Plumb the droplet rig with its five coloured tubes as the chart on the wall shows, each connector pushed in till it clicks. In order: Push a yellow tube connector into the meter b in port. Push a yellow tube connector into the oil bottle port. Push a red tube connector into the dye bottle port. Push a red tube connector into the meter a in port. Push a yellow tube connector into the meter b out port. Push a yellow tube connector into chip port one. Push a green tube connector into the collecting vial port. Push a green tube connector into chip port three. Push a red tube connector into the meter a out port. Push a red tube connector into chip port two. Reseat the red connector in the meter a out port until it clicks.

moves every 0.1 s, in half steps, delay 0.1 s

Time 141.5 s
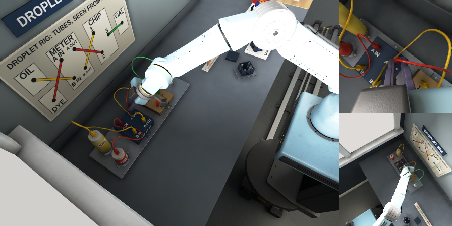C559 R451658350435574483473498596011e558583363

R491502482
R489500482
R487500481
R488500479
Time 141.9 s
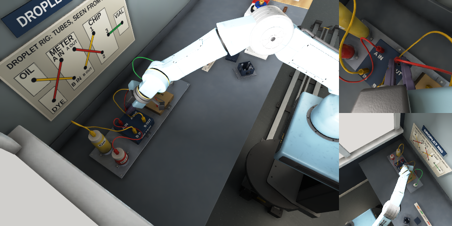C559 R449658346435574483473498596011e557585360

R490500484
R491500487
hold
R499500497
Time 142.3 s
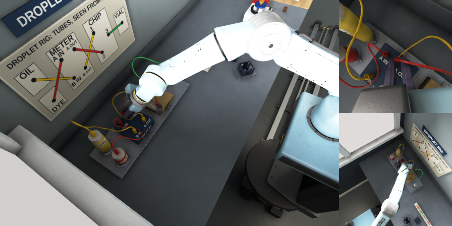C559 R447658343435574483473498596011e555587357

hold
hold
hold
hold
R506498505
